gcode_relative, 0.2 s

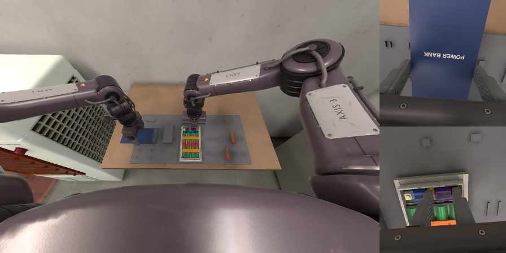R 480 -20 41, 0 0 -100, -1 -100 0, 26. L 423 251 68, 0 0 -100, 100 -2 0, 87. Base. Head 0 58. Camera 126 2 627, 53 0 -85, 0 -100 0

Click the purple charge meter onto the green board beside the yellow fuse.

T1 G91 G1 X-0.7 Y0.3 Z3.1 A0.0 B0.0 C0.0 S36.1
T2 G91 G1 X0.0 Y0.0 Z0.0 A0.0 B0.0 C0.0 S83.5
